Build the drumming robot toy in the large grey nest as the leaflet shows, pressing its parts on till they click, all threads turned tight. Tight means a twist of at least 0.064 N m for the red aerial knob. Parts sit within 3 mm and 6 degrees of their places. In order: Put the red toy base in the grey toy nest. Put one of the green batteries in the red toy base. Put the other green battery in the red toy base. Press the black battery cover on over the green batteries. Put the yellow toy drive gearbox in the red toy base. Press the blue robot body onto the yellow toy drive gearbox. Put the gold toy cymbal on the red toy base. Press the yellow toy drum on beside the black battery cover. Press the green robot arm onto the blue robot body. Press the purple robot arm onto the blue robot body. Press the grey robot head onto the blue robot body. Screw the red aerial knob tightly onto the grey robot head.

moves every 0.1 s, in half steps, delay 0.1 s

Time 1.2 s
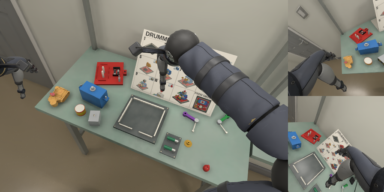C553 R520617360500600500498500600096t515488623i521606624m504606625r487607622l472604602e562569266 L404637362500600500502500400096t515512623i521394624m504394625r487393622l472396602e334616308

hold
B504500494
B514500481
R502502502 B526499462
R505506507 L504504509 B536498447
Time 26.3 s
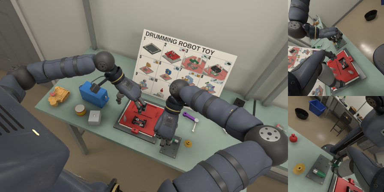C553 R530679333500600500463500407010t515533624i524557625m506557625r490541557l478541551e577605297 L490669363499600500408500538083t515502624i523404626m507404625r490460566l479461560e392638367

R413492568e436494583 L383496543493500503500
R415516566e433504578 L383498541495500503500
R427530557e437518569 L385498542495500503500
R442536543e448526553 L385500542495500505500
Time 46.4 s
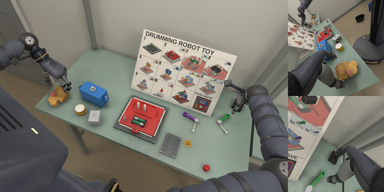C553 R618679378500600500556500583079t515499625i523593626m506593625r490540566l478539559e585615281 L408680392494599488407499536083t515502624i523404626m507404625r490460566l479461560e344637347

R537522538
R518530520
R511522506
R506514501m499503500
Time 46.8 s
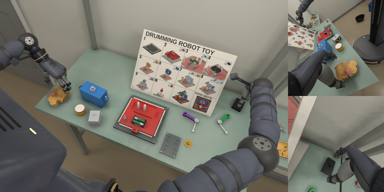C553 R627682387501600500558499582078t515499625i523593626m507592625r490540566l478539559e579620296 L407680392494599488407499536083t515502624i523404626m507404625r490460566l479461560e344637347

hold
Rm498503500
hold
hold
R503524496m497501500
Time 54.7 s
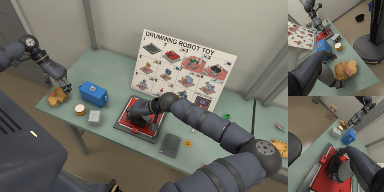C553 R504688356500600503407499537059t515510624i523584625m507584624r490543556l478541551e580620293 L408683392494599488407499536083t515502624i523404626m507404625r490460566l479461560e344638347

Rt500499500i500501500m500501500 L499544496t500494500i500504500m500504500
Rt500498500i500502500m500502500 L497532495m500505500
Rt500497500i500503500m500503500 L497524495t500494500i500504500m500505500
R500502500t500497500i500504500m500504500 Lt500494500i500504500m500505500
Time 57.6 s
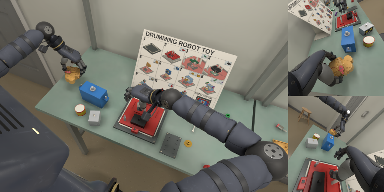C553 R497671368477596517430471565043t516521623i523579625m506578624r490540565l479539559e582616290 L422679417487598483401486495055t515487624i524418625m507417625r490458556l478459551e364635361

R471474514516532520500i501501500 L550472543499456514500
R471474514518536520500e495608493 L551470531497452514500
R465472511522538521500 L552468513495450513500
R458470506529542520500 L554464485493446515500
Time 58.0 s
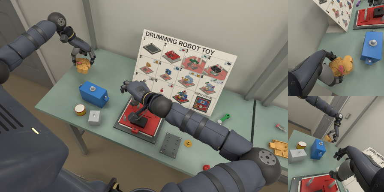C553 R490666372470589535452454575047t515516624i524578625m506578625r490540566l479539560e581629289 L433673427483596476410475465055t514487624i524418625m507417625r490457556l478458551e376629366

R451464500535544519500 L556462454491442514500
R444462493537548518500 L554460425489440514500e484476497
R440464486538548516500e398628550 L548462406487440512500e478474496
R437466479536546512500 L540468396486446509500e475480493
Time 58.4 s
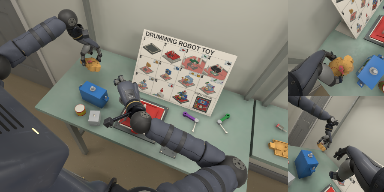C553 R481658373474573562483433572048t515515624i524578625m506578625r490540566l479539560e571654294 L445665418486592463434463434055t514487624i524418625m507417625r490457556l478458551e377624367

R441472478535544507500 L532474394485452505500e479486494
R453478482530540504500 L526476405487460503500
R463490490522530501500 L522480421489468504500
R473498505513516498500 L518484440491476502500
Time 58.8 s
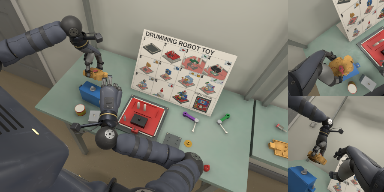C553 R470651370492554584509417554048t515515624i524578625m506578625r490540566l479539560e547675304 L452659396496588452463454419055t514487624i524418625m507417625r490457556l478458551e373621366

R481502512 L512490460493484503500
R490502510502500500500 L506494481t506459488
hold
hold
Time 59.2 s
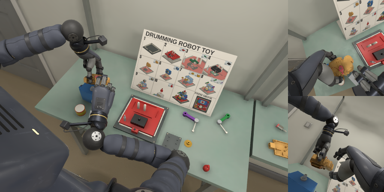C553 R466650371499549587513413548048t515515624i524578625m506578625r490540566l479539560e539678307 L455656387501586448474450417055t515487624i524418625m507417625r490457556l478458551e373620366

hold
L500500500
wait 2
R500504518493496493500
R499508535488494487500
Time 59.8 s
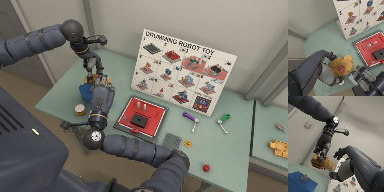C553 R466650371498548587513413548048t515515624i524578625m506578625r490540566l479539560e539678306 L455656387501585448474450417055t516487625i524418625m507417625r490457556l478458551e373620366

R500514541490494490500
R499518535t500505500i500496500m500496500
R501516525t500506500i500495500m500495500e504492501
R499512516m500495500e502494502
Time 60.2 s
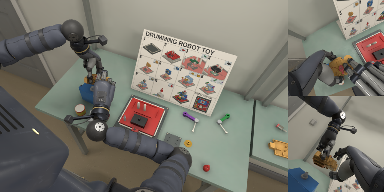C553 R466654379499554584505416554045t515517625i524577625m506577625r490540566l479539560e541674309 L455656387501585448474450417055t516487625i524418625m507417625r490457556l478458551e373620366

R498506508t500505500i500495500m500495500
Rt500504500i500495500m500495500
R500498500t500504500m500495500
Rt500504500i500495500m500495500 Lt503459488
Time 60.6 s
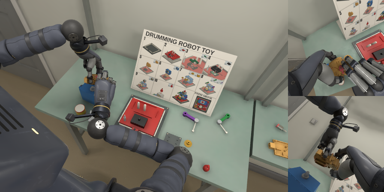C553 R466655381498554584505416554034t515522625i524571625m506571625r490540566l479539560e541674309 L455656387501585448474450417055t516487625i524418625m507417625r490457556l478458551e373620366

Rt500505500i500495500m500495500
Rt500505500m500495500
Rt500501500i499500500m500499500
Rt501513496i499494498m500494497r500500499l500500499
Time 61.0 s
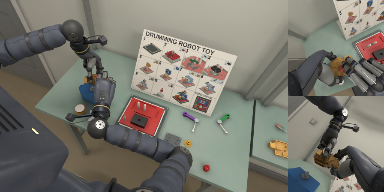C553 R466655381498554584505416554026t515526625i524567626m506566626r490540566l479539560e541674309 L455656387501585448474450417055t516487624i524418625m507417625r490457556l478458551e373620366

Rt502526490i498488496m500488494r500500497l501500497
Rt504535485i498483494m499483492
Rr500500497
Rt504533487i498483495m499483493r500500497l501500497
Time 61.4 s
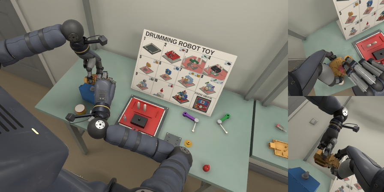C553 R466655381498554584505416554022t515529624i524566625m506566625r490540563l479539557e541674309 L455656387501585448474450418055t515487624i524418625m507417625r490457556l478458551e373620366

Rr500500497
Rr500500497
Rr500500497l500500498 Lt503468493i498515499m499517497
Lt501489499i499505500m499506499
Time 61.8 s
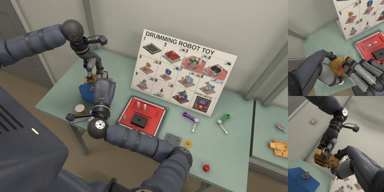C553 R466655381498554584505416554022t515528624i524565625m506565625r491540560l480539554e541674309 L455656387501585448474450418055t515487624i524418625m507417625r490457556l478458551e373620366

Lt500501500i500499500m500499500
Rr499501498l500501499 Lt500502500i501498500m500498500
L500500500t500503500i501497500m500496500
Lt500504500i500497500m500495500
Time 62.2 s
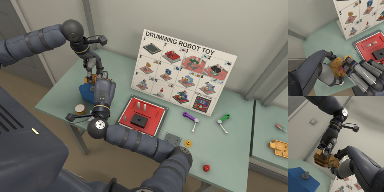C553 R466655381498554584505416554022t515528624i524565625m506565625r490540558l479540553e541674309 L455656387501585448474450418059t515490625i524415625m507416625r490457556l478458551e373620366

Rr500501499l500501499 Lt500512499i500489500m500489500r500502504l500501504
R500500500 Lt500509500i499491500m499493500r500501504l500501503
Lt500505500i500495500m499498500r500502507l501502506
Rr500501499l500501499 Li500503500l501501503
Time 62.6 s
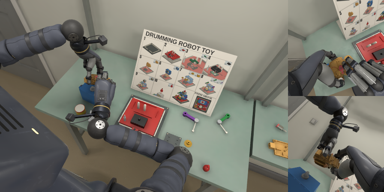C553 R466655381498554584505416554022t515528624i524565625m506565625r490541557l478541552e541674309 L455656387501585448474450417079t515499624i524405625m507407625r490459559l478459554e373620366

Lr500500504
Lt500499500r500500502l500500502
Rr499502499 Lt500499500r500500502
Lr500500502
Lr500500502l500500502
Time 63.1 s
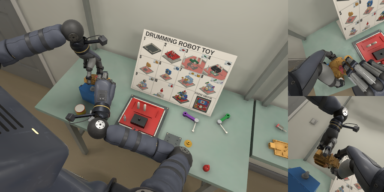C553 R466655381498554584505416554022t515528624i524565625m506565625r490542556l478542551e541674309 L455656387501585448474450417075t515498624i524409625m506409625r490459564l478461558e373620366

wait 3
Ll501500500
hold
L500494502
L498472520
R506500499498502502500 L494450538502502498500t500501500i500499500m500499500
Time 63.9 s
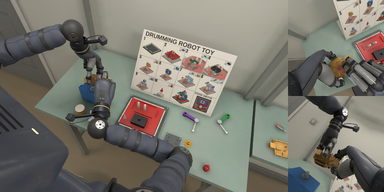C553 R466655381498554584505416554022t515528624i524565625m506565625r489543556l478542551e541674309 L455656387501585448474450417074t515498624i524409625m506409625r490459566l479461559e373619366

R534504495485504505500 L492454541515520499500
R564508489467508510500 L486476538529542498500
R591510484452510513500e550478484 L481490535536552493500
R604512482443512517500e559468481 L477496534537552491500
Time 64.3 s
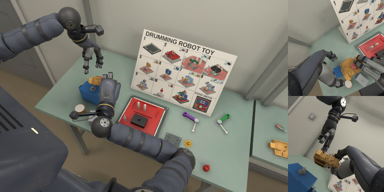C553 R475657379499567574512426566022t515528624i524565625m506565625r489543556l478542551e547672306 L452648396493592461457462418076t515499624i524408625m506408625r490459566l479461559e372616365

R610512482441512521500e562466476 L475500534535552489500
R612516480440514522500e559468471 L475500534534552484500
R614518481440514522500e558468467 L477502530528546483500
R608518481442512525500 L480500527522538484500
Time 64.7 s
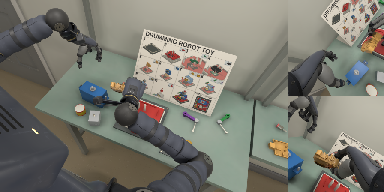C553 R496661375493589545526458587022t515528624i524565625m506565625r489543556l478542551e557667301 L448648404492599485429484432076t515499624i524408625m506408625r490459566l479461559e364619363

R589516486450510523500 L484500519517528487500
R566516489461508519500 L487500514512520492500
R540522494479504512500 L494500507505512495500
R521528496493502505500
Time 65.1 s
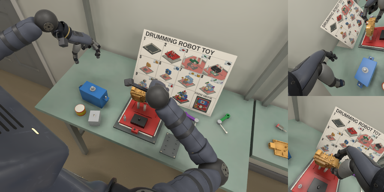C553 R514664370480597512537496593022t515528624i524565625m506565625r489543556l478542551e566662295 L445648409499600499414499449076t515499624i524408625m506408625r490459566l479461559e358623360

R509520496 L500500500500500500500
R502508498
hold
hold
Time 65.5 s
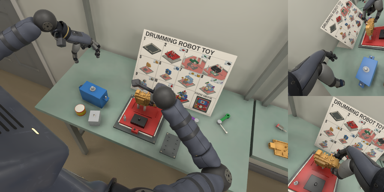C553 R517668370478597509538500593022t515528624i524565625m506565625r489543556l478542551e567663292 L444648409500600500413500450076t515499624i524408625m506408625r490459566l479461559e358623359

hold
hold
R502502500497498505500
R504508503496496511500
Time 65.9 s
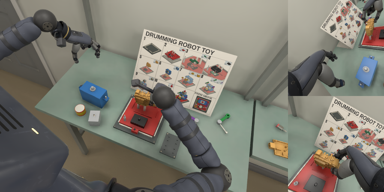C553 R517669370478597509537500593022t515528624i524565625m506565625r489543556l478542551e567663292 L444648409500600500413500450076t515499624i524408625m506408625r490459566l479461559e358623359

R504510503
R502512500499500504500
R500516500
R500518500
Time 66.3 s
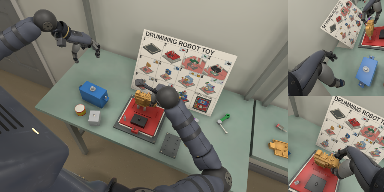C553 R517671370472596507536504593022t515528624i524565625m506565625r489543556l478542551e567664290 L444648409500600500413500450076t515499624i524408625m506408625r490459566l479461559e358623359

R500512500
hold
hold
hold
R500516498t503533486i497483493m499484493
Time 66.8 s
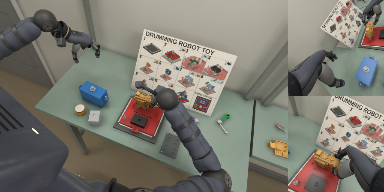C553 R517673370473596507536504593022t515528624i524565625m506565625r489543556l478542551e567665289 L444648409500600500413500450076t515499624i524408625m506408625r490459566l479461559e358623359

R500530498
R500534500
R500530500
R500524500
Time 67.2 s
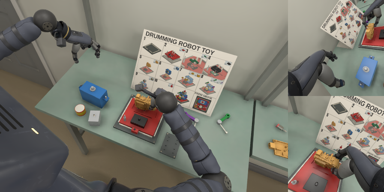C553 R518678370473596507536504593022t514528624i523565625m505565625r489543556l478542551e567667286 L444648409500600500413500450076t515499624i524408625m506408625r490459566l479461559e358623359

R500518500
hold
hold
hold
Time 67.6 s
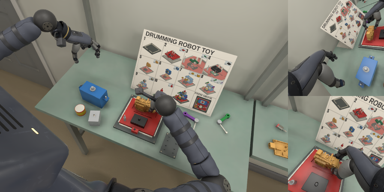C553 R518682370473596507536504593022t514529624i523565625m505565625r489543556l478542551e566668285 L444648409500600500413500450076t515499624i524408625m506408625r490459566l479461559e358623359

Rt502517495i499491498m500492497
Rt500499500i500499500m500499500
Rt500499500i500502500m500501500
R500500500t500498500i500503500m500503500
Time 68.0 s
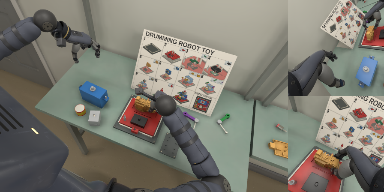C553 R518682370473596507536504593025t515526624i524566625m505566625r489543556l478542551e566668285 L444648409500600500413500450076t515499624i524408625m506408625r490459566l479461559e358623359

Rt500498500i500504500m500504500
Rt500492500i500508500m500508500r500499502l500499501
Rt500490500i500509500m500509500r501496503l501497503
Ri500506500m501507500r500499505l500499504
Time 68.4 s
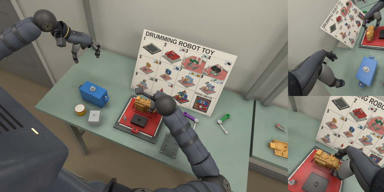C553 R518682370473596507536504593036t514522624i524572625m505572625r490542557l478541551e566668285 L444648409500600500413500450076t515499624i524408625m506408625r490459566l479461559e358623359

Rr500499504l501499503
Rt501499500r500500507l500501504
Rr500499505l501499505
Ri500501500r500500504
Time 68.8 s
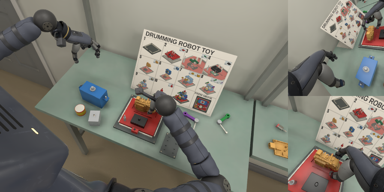C553 R518682370472596507536504593046t515516624i524577625m506577625r490540563l478540556e566668285 L444648409500600500413500450076t515499624i524408625m506408625r490459566l479461559e358623359

Rr500500502
hold
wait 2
R500468500 L507512485497486505500t500501500i500499500m500499500
R505438495500498500500 L514524470494472511500
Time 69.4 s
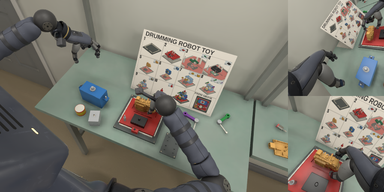C553 R518682370472596507536504593046t515516624i524577625m506577625r490540566l479539559e566668285 L444648409500600500413500450076t515499624i524408625m506408625r490459566l479461559e358623359

R530438475499492494500 L519534459489460514500
R555460452498484487500t500504500i500496500m500496500 L521538455487452514500e524488513
R572490435497480485500t500505500m500495500e558454418 L524540452485450513500
R582514429497478485500i500496500m500495500 L522536453485454513500
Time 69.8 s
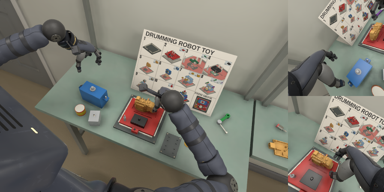C553 R523671365477597505531503595045t515517624i524577625m506577625r490540566l479539559e572663283 L447655401492599491431488429078t515500624i524407626m506407625r490459566l479461559e361622361

R585526425497476483500t500504500i500496500m500495500 L516534462486462509500
R582530427497476483500t500504500i500496500m500495500 L509538475488472508500
R575526432499478484500i500496500 L505532487493484503500
R572524437501480484500t500501500i500500501m500499500 L503530495
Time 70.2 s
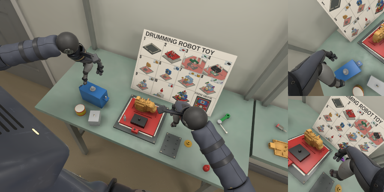C553 R542676349488599500514502599034t515522624i524571625m506570625r490540566l479539559e583649258 L451663393489597479454476414078t515500624i524407626m506407625r490459566l479461559e367622364

R563524443501482486500t500510498i500495499m500495498r500500498l500500499 L500520498500500500500
R553526452500484488500t499500500i500499500m500499500r500500499l500500501e503310456
R535530466502488492500t500511498i499494499m500495499r500500499l500500499
R520532482t500497501i500501501m500503501r500500501l500500501
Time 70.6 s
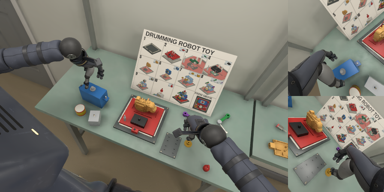C553 R557682336500600500500500600025t515527624i524568625m506566625r490540565l479539559e586609240 L451667392489597478457475413078t515500624i524407626m506407625r490459566l479461559e367624364

R507526493500500500500
R504512499
L500500500
hold
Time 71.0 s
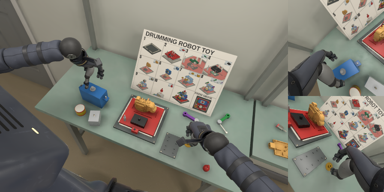C553 R558686335500600500499500600027t515526624i524568626m506568625r490540566l478539560e586610240 L451667392489597478456475413078t515500624i524407626m506407625r490459566l479461559e367624364

hold
hold
L497526493
L492550488
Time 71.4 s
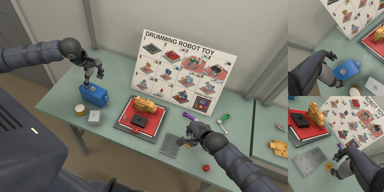C553 R558686335500600500499500600028t515526624i524568626m506569625r490540566l478539560e586610240 L451667392489597478456475413078t515500624i524407626m506407625r490459566l479461559e367624364

L491556486
L492548488t500496500i500504500m500504500
L496538491t500495500m500505500
L497526495i500505500m500505500
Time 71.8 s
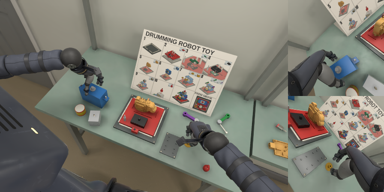C553 R558686335500600500499500600028t515526624i524568626m506569625r490540566l478539560e586610240 L450678390489597478456475414077t515499624i524408626m506407625r490459566l479461559e365629362

L498512498t500495500i500505500m500505500
L498504498t500496500i500505500m500505500
Lt500496500i500505500m500505500
Lt500496500i500505500m500505500
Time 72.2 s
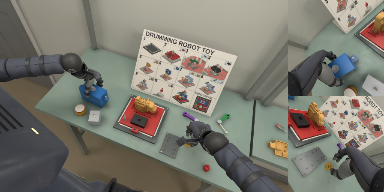C553 R558686335500600500499500600028t515526624i524568626m506569625r490540566l478539560e586610240 L449681389489597478456475414063t515493624i524415625m506415625r490459566l479461559e364631362

Lt500496500i500505500m500505500
Lt500501500i500505500m500502500
Lt500493500i499502500m500503499
Lt501480498i499507499m500508498r500500497l500500498
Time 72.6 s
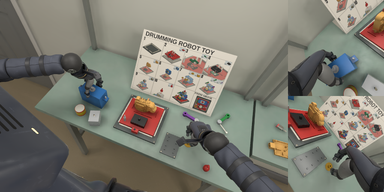C553 R558686335500600500499500600028t515526624i524568626m506569625r490540566l478539560e586610240 L449681389489597478456475413058t515492624i524418626m506418626r490459566l479461559e364631362

Lt502468495i499512499m500513497
Lt502468494i499515498m500515497r500500497l501500497
Lt502468493i499518497m499517496r500500497
Lt502468493m499518496r500500497l501499498
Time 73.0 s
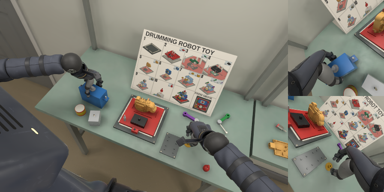C553 R558686335500600500499500600028t515526624i524568626m506569625r490540566l478539560e586610240 L449681389489597478456475413054t515488624i524419626m507419625r490459563l479460557e364631362

Lr500500497l500500498
Lr500500497l500500498
L502496500
L506470499r500499497l500499498
